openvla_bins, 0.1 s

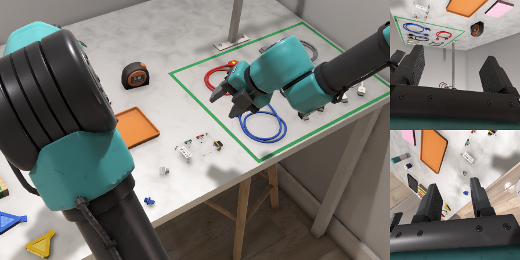R 68 -61 1184, -57 37 73, 75 60 28, 46. L -204 -35 1067, 26 10 96, -79 -55 27, 88. Camera 990, 9 -70 -71

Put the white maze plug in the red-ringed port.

126 129 129 131 128 123 124 128 128 129 128 130 128 239
